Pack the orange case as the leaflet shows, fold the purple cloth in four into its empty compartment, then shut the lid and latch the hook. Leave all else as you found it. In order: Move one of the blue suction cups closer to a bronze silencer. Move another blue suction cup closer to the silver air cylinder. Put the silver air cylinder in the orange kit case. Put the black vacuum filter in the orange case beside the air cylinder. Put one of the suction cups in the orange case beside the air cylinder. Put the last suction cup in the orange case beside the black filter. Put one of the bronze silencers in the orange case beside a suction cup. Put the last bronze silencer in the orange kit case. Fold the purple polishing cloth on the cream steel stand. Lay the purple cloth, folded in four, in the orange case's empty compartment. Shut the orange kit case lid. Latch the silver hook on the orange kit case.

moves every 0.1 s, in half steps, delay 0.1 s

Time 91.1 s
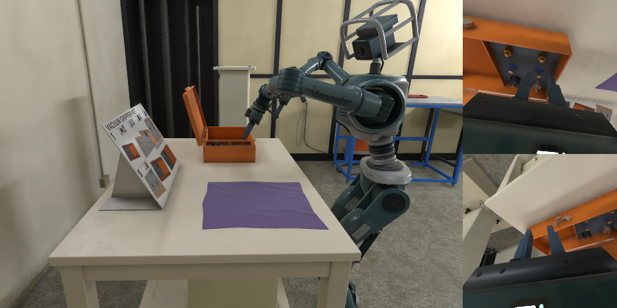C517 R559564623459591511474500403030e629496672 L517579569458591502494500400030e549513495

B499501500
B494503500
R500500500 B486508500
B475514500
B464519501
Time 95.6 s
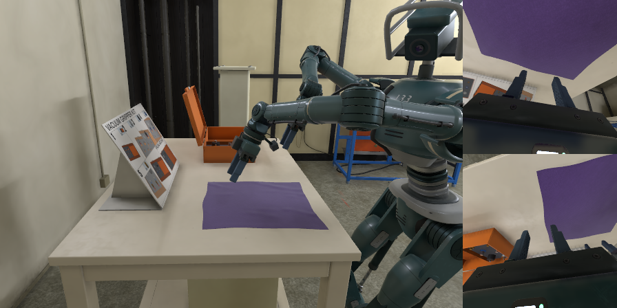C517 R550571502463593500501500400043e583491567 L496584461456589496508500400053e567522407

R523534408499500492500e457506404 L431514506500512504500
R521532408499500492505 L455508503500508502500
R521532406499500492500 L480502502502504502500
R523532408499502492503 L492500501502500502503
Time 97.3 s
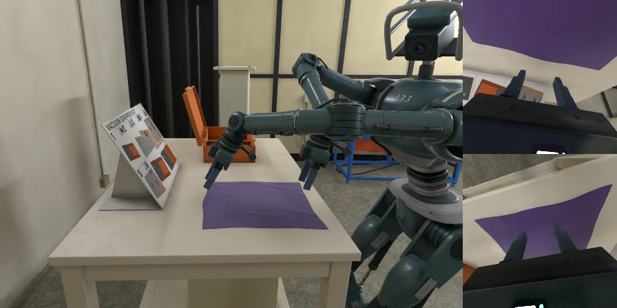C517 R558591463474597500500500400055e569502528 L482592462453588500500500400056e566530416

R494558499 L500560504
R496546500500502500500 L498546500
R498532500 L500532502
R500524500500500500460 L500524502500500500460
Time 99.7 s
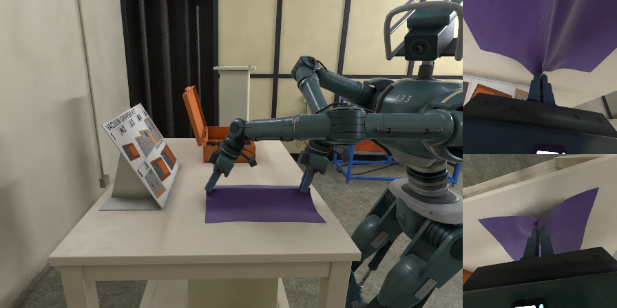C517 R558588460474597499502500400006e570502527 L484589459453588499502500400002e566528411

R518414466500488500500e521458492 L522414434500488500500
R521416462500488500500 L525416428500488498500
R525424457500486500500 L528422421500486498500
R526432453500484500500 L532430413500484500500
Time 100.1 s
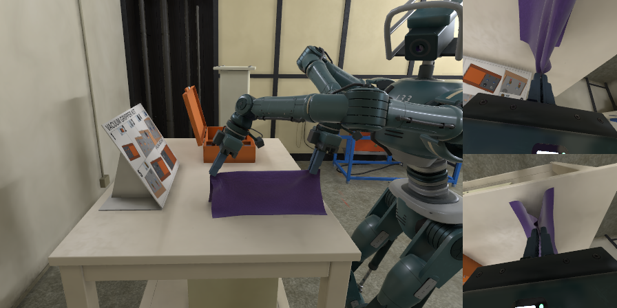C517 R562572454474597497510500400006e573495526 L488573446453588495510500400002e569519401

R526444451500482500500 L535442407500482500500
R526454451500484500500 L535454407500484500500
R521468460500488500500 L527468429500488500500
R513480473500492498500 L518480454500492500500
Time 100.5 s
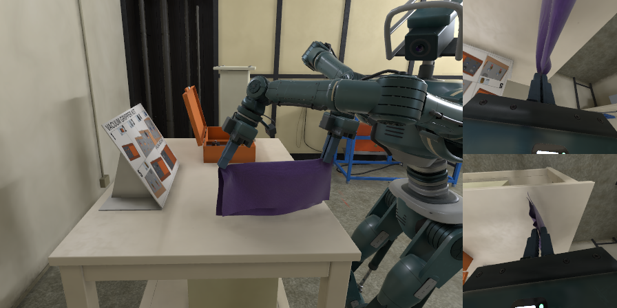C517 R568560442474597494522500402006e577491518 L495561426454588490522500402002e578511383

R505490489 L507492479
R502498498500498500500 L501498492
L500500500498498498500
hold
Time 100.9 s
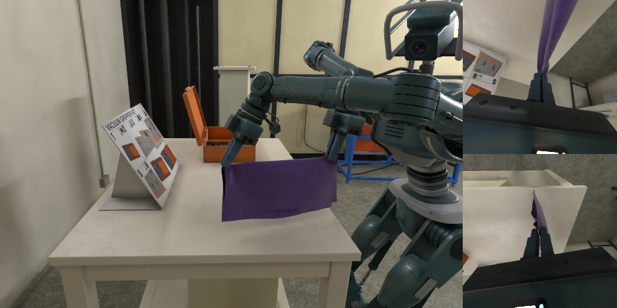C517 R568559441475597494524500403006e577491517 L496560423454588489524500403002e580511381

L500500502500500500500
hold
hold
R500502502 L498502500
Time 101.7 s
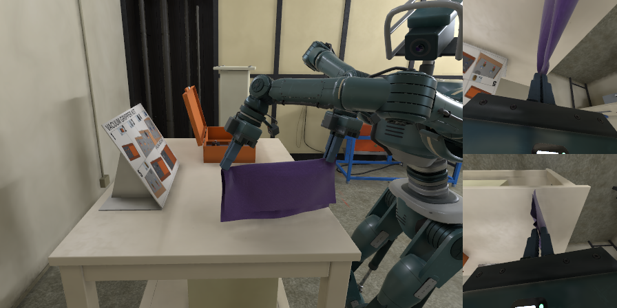C517 R568563444475597494524500403006e576492520 L495563426454588489524500403002e578511384

R485544555e489506545 L485544555
R485540561 L483540560
R485540563 L483542562
R484546565 L482548564
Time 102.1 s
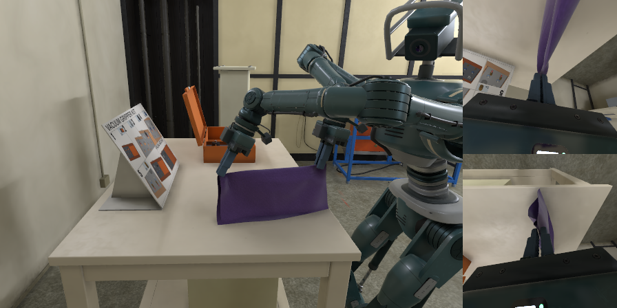C517 R565571455475597493524500403006e574494527 L493571437455588488524500403002e573515391

R482552564 L483554562
R482556564 L484556565
R484556565 L484556565
R485556563 L483556562
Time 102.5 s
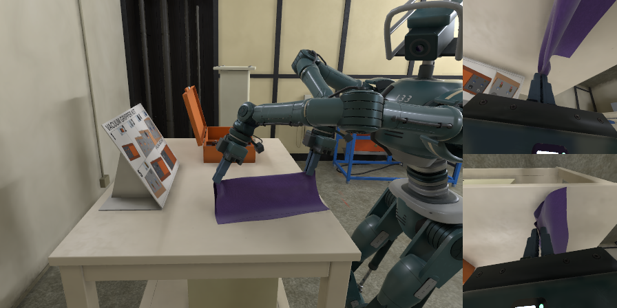C517 R561584470475597494524500403006e571499541 L489584452455588488524500403002e567523407

R485554561e497520544 L483554560
R485552559e499518542 L485554557
R486546553 L488550553
R488542547 L488542547
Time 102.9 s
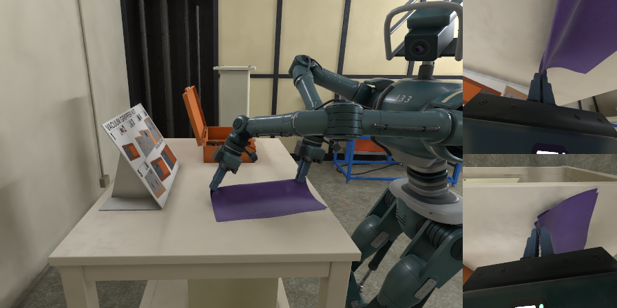C517 R558595482475597494524500403006e570504550 L486595464454588488524500403002e566531421

R490532535 L490532535
R495522526500500500518 L493522523500500500522
L497508512
R500498504
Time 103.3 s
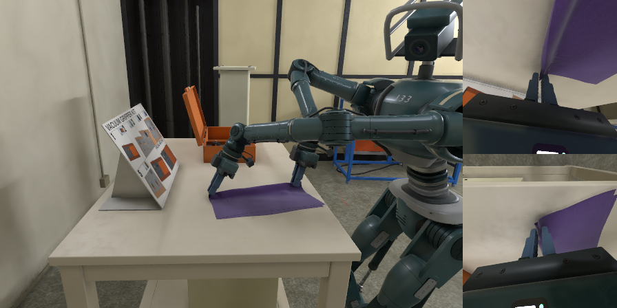C517 R557600488475597493524500403020e570507555 L484600470455588488524500403016e566536430

R498496500 L500496500
hold
hold
hold
hold
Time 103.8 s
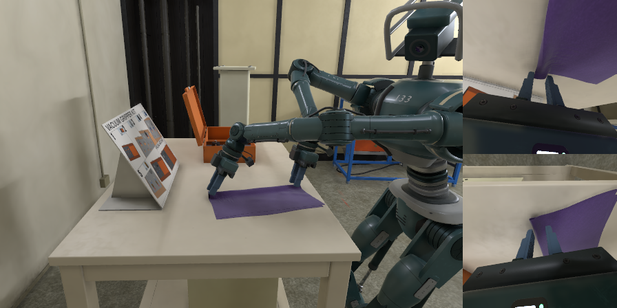C517 R557599488475597494524500403024e571506555 L484600470454588488524500403024e566536430

hold
L505488505
L509472507
L507446505
L504430500502498500503
L507434491508490497500
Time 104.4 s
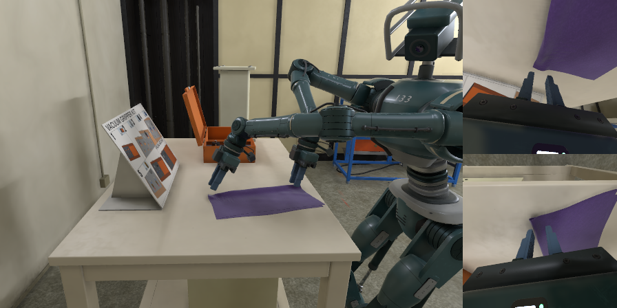C517 R557599488475597494524500403024e571506555 L486592471454588489524500403024e566529427

R500498500 L516456482513480491500
R502488502 L525480477518472488500
R503474506 L533496480520470488504
R504448504 L537504480522470488500
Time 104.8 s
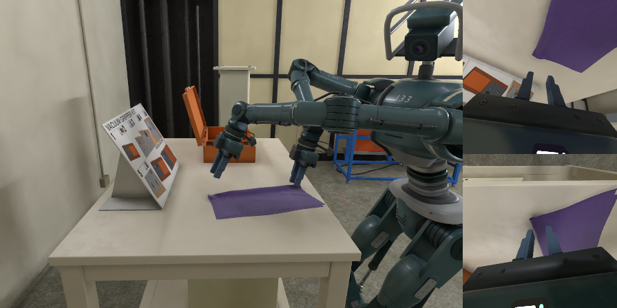C517 R557598488475597494524500403024e572505556 L490584467461592491539508408031e566525420

R502430500500502498503 L538504482522468486503
R491436495497510494500 L538504482522468486500
R481456490495520489505 L538504482522470486500
R475478489493528487500e500498500 L537504480522470486500
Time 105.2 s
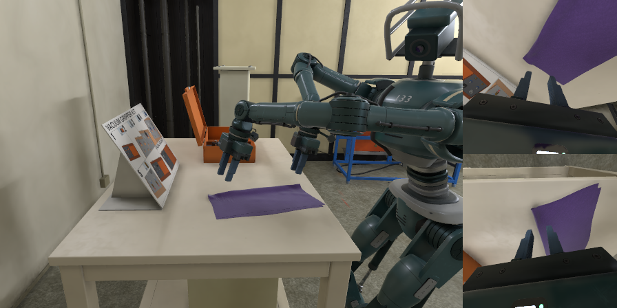C517 R556585488477597493519498402029e575500559 L498585463471596498560517422034e567525410

R475494491492530485500e496506498 L536504482522468486505
R475502493490532485500 L536504484522468488500
R475504493490534485505 L536504484520470488500
R475504493490534483500 L536502482522470486500
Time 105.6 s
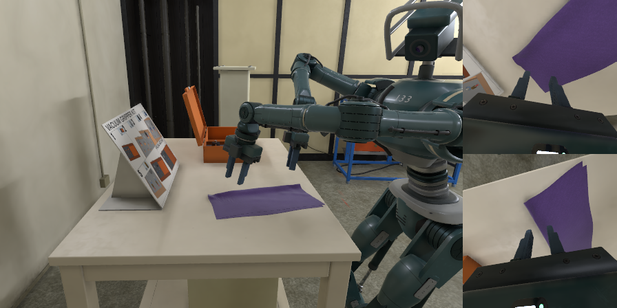C517 R551583487486599491496490401033e574502559 L505585459479597508578521441039e569526399

R477504493490532483500 L536502482522470486505
R477502493492532485500 L534502482522470486500
R475502491492532485505 L534502484522470488500e518502454
R475502489490532485500 L536500484522468488500
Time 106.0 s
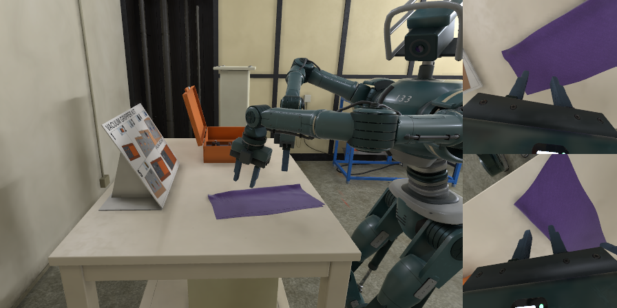C517 R546584485495599487474486404034e572505559 L512586456485597517589521460044e571528391

R475502491490534485503 L536502484520468486505
R475502493490534483500 L534502484522470486500
R475502491490532483500 L534502484522470486503
R475502491490532485500 L534500482522470488500
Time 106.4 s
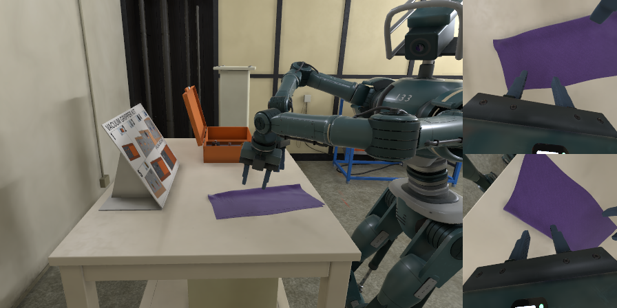C517 R541584484503598480450484415042e571509559 L520586453488595529597517485049e576529381

R475500491492532485505 L534500484522470488500
R475502491492532485500 L534500484522470486500
R475502491490532485500 L532502484520470486504
R473502491490532485500e496512496 L528502485517474490500
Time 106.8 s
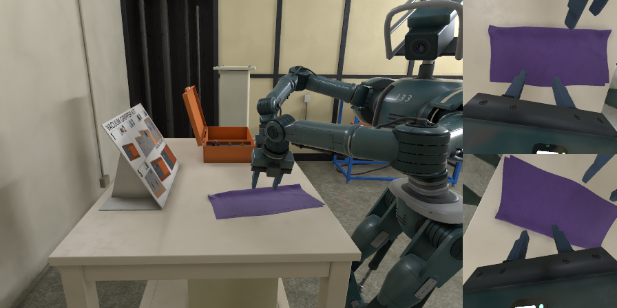C517 R535585482509595471428486432047e569515558 L528586449489590543599507512056e585532368

R473500491490534483505 L522500488513480491500
R473500489492534483500 L513498493509490495500
R473502491492532485500
R473502491490532485500 L500500500500500500500
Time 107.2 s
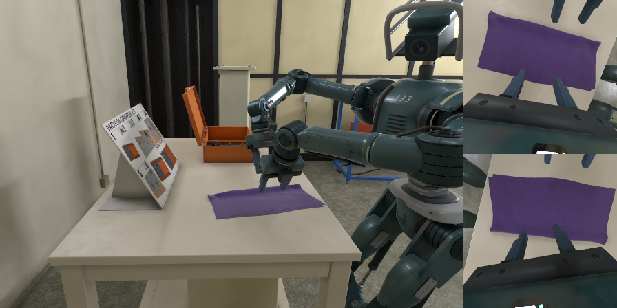C517 R530585480512592462414491450052e568517557 L531586447488587548597500524056e589534364

R473500491490532485504
R477500493491528487500
R483500494495520491500
R490500497497510494500
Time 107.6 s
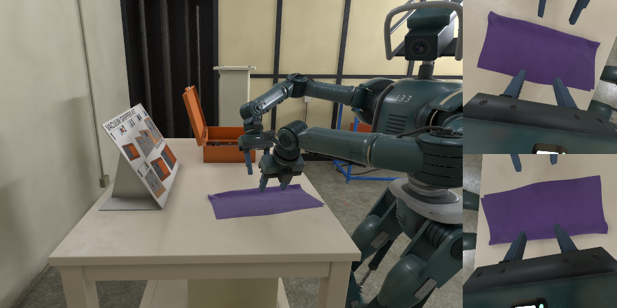C517 R524585478512587453404499473056e567521557 L531586447488587548597500524056e589534364

R496500498498504498500
hold
hold
R500512502 L502512504
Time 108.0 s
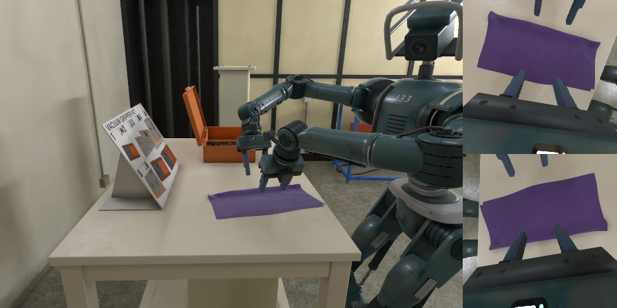C517 R523585478512587451403500476056e567521556 L531586447488587548597500524056e589534364

R500526504 L501528508
R497548506 L503550512
R497562506 L504562517
R498560504500502500500 L504560515e491518511
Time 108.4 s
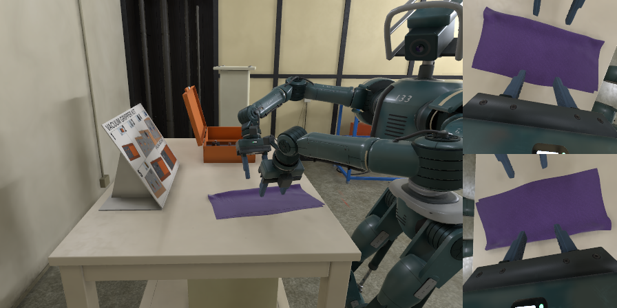C517 R523592479512587452403500476056e567526556 L532593448488587548597500524056e588538366

R498546502 L503546510500502500500
R500532500 L502532504
R500524500500500500460 L502524502500500500460
R500516500500500500490e498504496 L500516500500500500460
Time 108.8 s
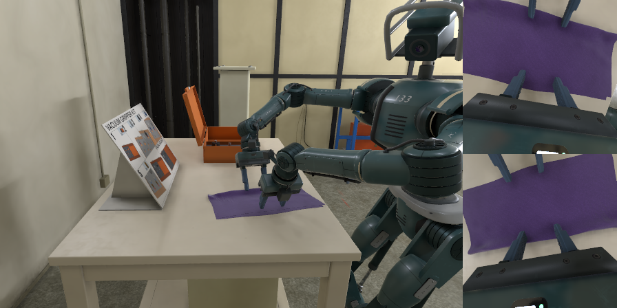C517 R522601479512587451403500477056e566531556 L533603450488587549597500523056e587540367

R500510500500500500490e498500496 L500510500500500500460
R502508500500500500490e500496498 L498506498500500500490
R502508502500500500490e498500498 L498506498500500500490
R500508502502500498490e500502498 L500506498500500500490
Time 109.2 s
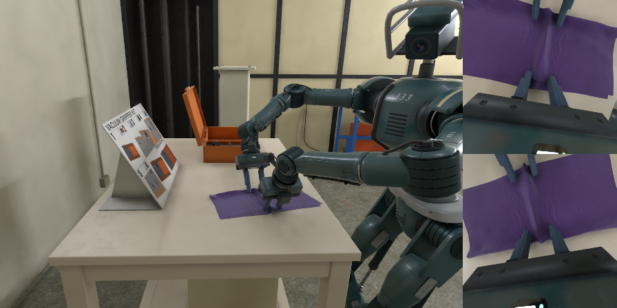C517 R522602479511586451403499477033e566530555 L532604451488586549597500523036e586541367

R500508502502500498490 L500506498498500500490
R500508500502500500490 L498506498498498500490
R502508500502500500490 L498506498498498500490
R502508502500500498492 L500506498500500500492
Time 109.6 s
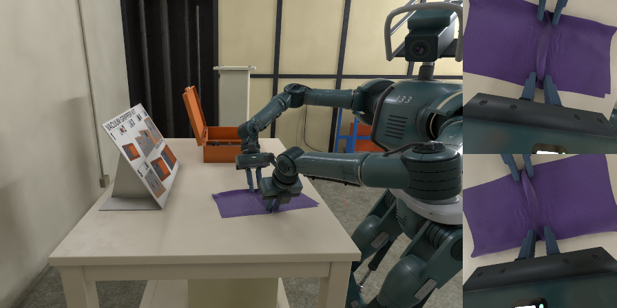C517 R522602479511587451403499477014e566530555 L532604450488586549597500524013e587541367

R502508502500500498493 L500506498500500500494
hold
R502508502502500500495 L500506500498500498500
hold
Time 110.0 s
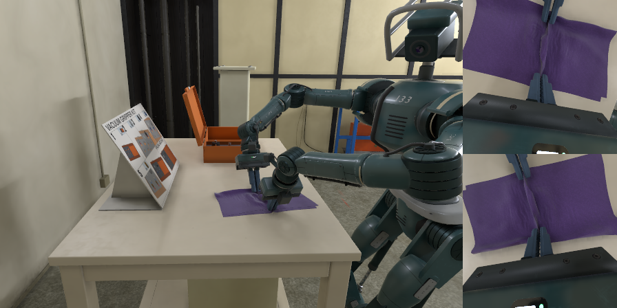C517 R522602479511586451403500477004e566530555 L532604450487586549597501524003e587541367

hold
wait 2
R500496502 L500494498
R500482502 L500478498
R500452500 L500448500
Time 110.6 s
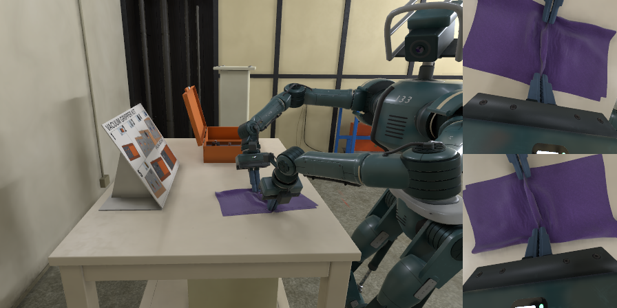C517 R522601479511587451403500477002e566529556 L532603450488587549597500524003e587540367

R502424502 L502424502
R504404504500502500500 L502406504500504500500
R503398508500504498500 L501398506500506500500
R505394513500508498500 L499394510500508500500e495452505
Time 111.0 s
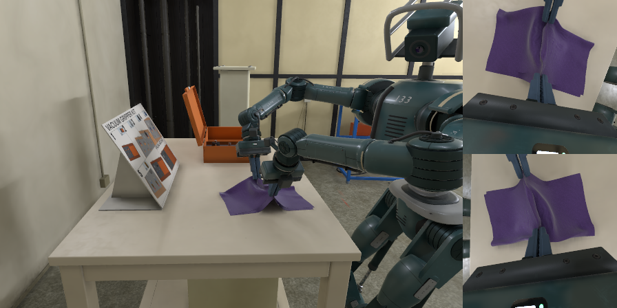C517 R523585480511587451402499478002e568519559 L533586451489587549597500522003e587533366

R508396517500510500500 L500394514500510500500e490448513
R512396520500512500500 L500394516500512500500
R514398522500512500500 L502398518500514500500
R515398528500516500500e535442530 L499398524500516500500
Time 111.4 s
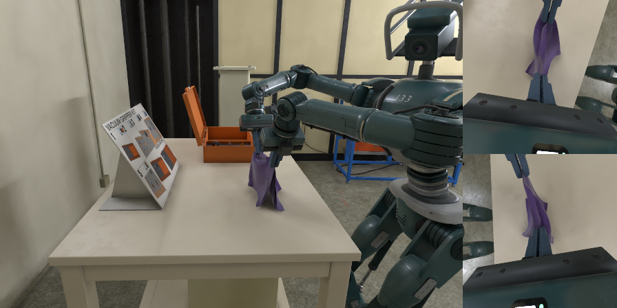C517 R525563483507586450401500485002e574508564 L532564454492587549599500515003e584523370

R520404537500520498500 L500404532500520500500
R523412541500522498500 L501414538500522500500
R521424541500520500500 L501426538500522500500
R517446530502516500500 L501446528500516500500
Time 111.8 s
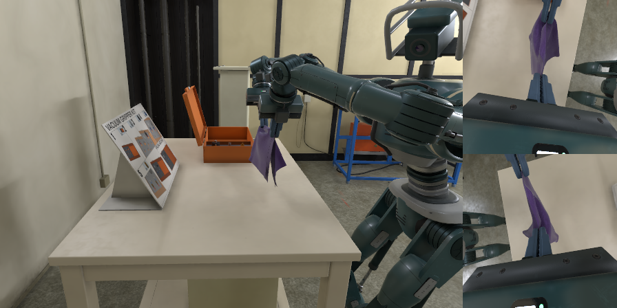C517 R530543491500586450400500500002e583498572 L533545461499587550600500501003e579516379

R510468519502510500500 L502468518500510500500
R503486508500506500500 L501486508
hold
hold
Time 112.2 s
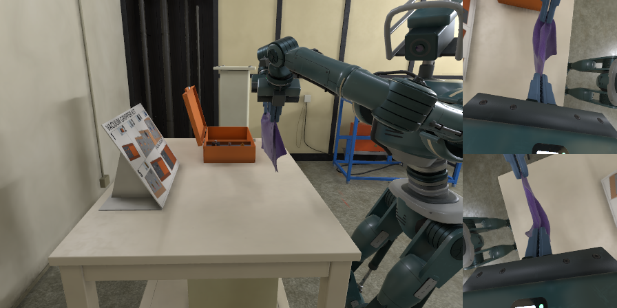C517 R531537494497586450400500506002e585496575 L533538464503587550600500494003e578514382

hold
L500500498
hold
B500499500
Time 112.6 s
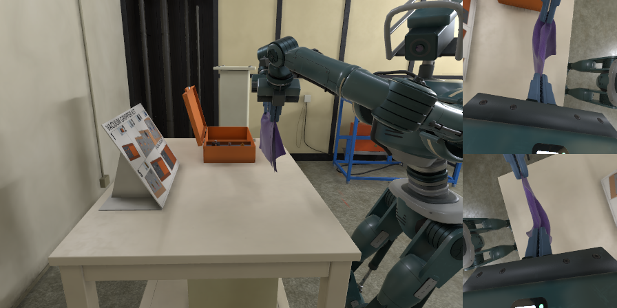C517 R531537494497586450400500506002e585496575 L533538464503586550600500494003e578514382

B500497500
B500494500
B500492500
B500489500
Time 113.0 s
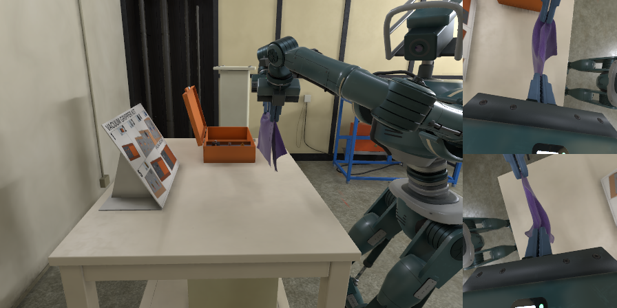C517 R531537496497586450400500506002e585496577 L533538466503586550600500494003e578514384

B500487500
B500485500
B500483500
B500480500
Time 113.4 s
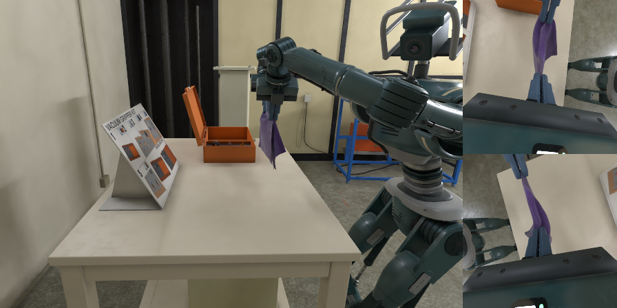C517 R531537501497586450400500506002e585496583 L533538471503586550600500494003e578514390

B500478500
B500476500
B500474500
B500472500
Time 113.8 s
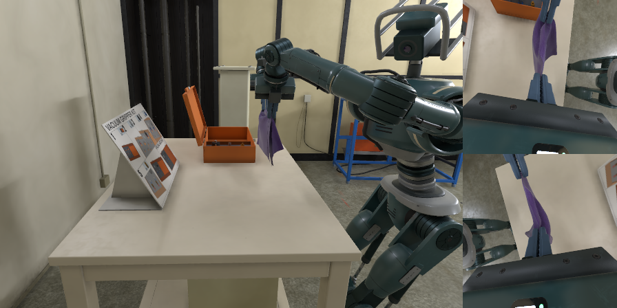C517 R531537510497586450400500506002e585496590 L533538480503586550600500494003e578514397

B500471500
B500469500
B500467500
B500465500
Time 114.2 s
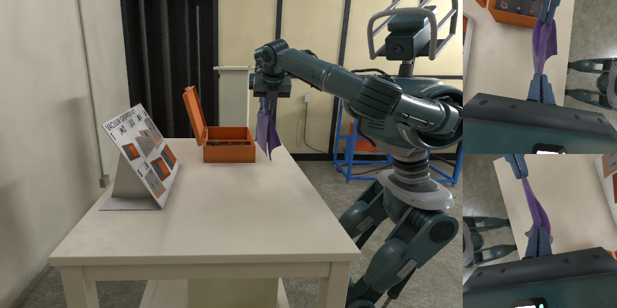C517 R531537522497586450400500506002e585496602 L532538492503586550600500494003e577514410

B500464500
B500463500
B500463500
B500462500
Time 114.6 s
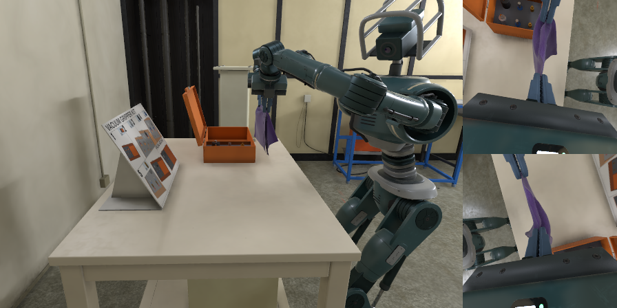C517 R530537537497586450400500506002e584496618 L532538507503586550600500494003e577514425

B500460500
B500459500
B500459500
B500459500
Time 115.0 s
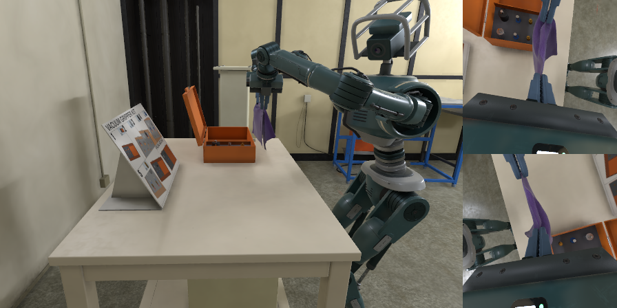C517 R530537556497586450400500506002e584496639 L531538526503587550600500494003e577514446

B500459500
B499459500
B499458500
L500500500 B500458500
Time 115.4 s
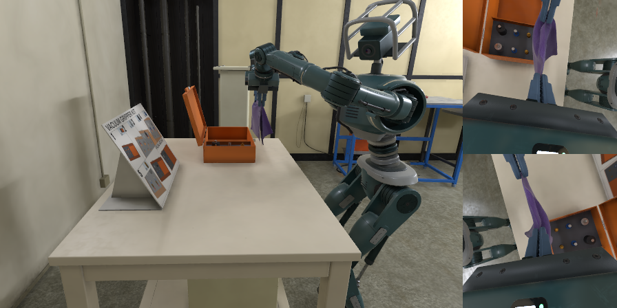C517 R530537571497586450400500506002e584496652 L531538541503586550600500494003e576514459

B501459500
B500460500
R500500500 B500461500
B500461500
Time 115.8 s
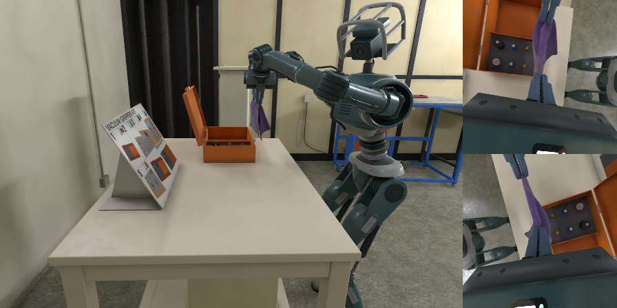C517 R529537591497586450400500506002e583496673 L531538561503586550600500494003e576514481

B500462500
B500463500
B500464500
B500465500
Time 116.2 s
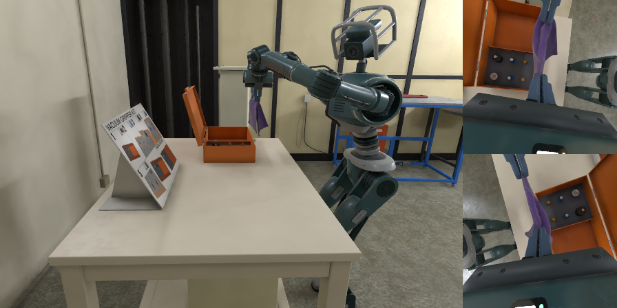C517 R529537605497586450400500506002e583496685 L530538575503587550600500494003e576514493

B500467500
B500469500
B500470500
B500472500
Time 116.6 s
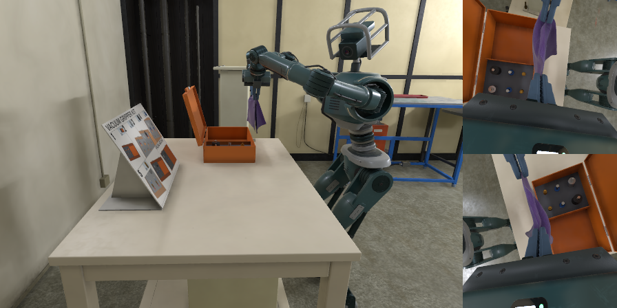C517 R529537620497586450400500506002e582496703 L530538591503587550600500494003e575514510

B500474500
B500476500
B500478500
B500480500
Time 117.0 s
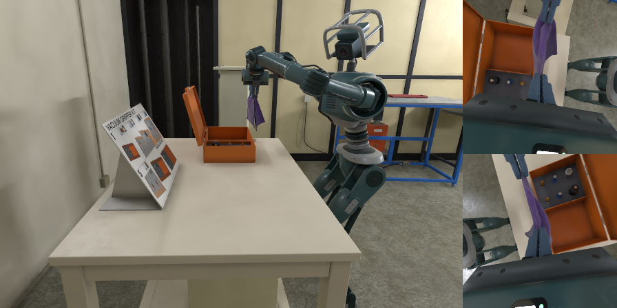C517 R528537631497586450400500506002e582496713 L530538601503586550600500494003e575514520

B500482500
B500484500
B500487500
B500489500
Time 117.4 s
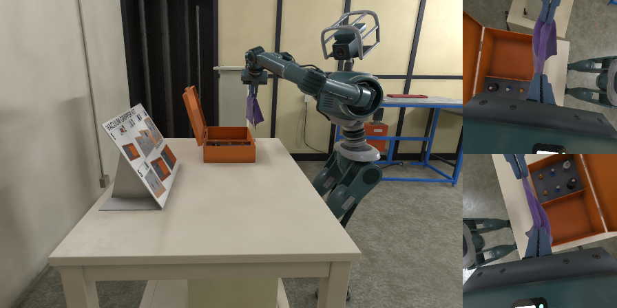C517 R528537639497586450400500506002e582496720 L530538609503587550600500494003e575514527

B500492500
B500494500
hold
B500499500
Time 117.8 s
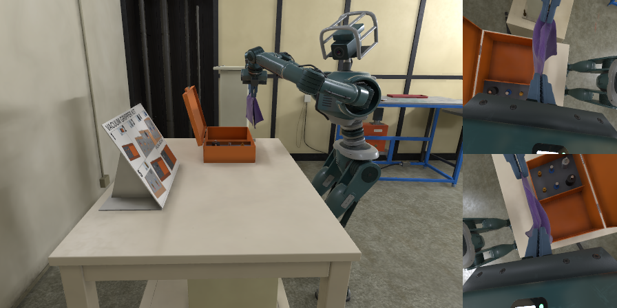C517 R528537642497586450400500506002e582496723 L530538612503587550600500494003e575514530

hold
hold
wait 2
R488500499500500504500 L488500499500500504500
R472500499501500510500 L472500497499500510500
